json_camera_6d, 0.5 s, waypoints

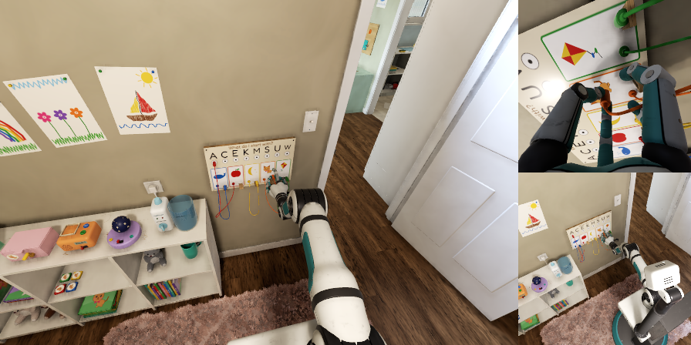R 81 29 1222, -20 -63 75, -93 36 5, 34, tips 0 -13 146, 47 -15 146, 29 40 146, -4 12 147, -50 -16 147. Base. Head -12 40. Camera 1668, 0 -77 -64
{"arm": {"position": [0.081, 0.029, 1.222], "rotation": [0.302, 0.688, 0.659, -0.931, 0.362, 0.049], "gripper": 0.034, "thumb": [0.000, -0.013, 0.146], "index": [0.047, -0.015, 0.146], "middle": [0.029, 0.040, 0.146], "ring": [-0.004, 0.012, 0.147], "little": [-0.050, -0.016, 0.147]}, "base": [0.000, 0.000, 0.000], "head": [-0.208, 0.698]}

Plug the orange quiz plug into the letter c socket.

{"arm": {"position": [0.082, 0.029, 1.219], "rotation": [0.302, 0.687, 0.660, -0.931, 0.362, 0.049], "gripper": 0.019, "thumb": [0.000, -0.003, 0.140], "index": [0.047, -0.016, 0.146], "middle": [0.029, 0.040, 0.146], "ring": [0.002, -0.004, 0.138], "little": [-0.050, -0.016, 0.146]}, "base": [0.000, 0.000, 0.000], "head": [-0.207, 0.699]}
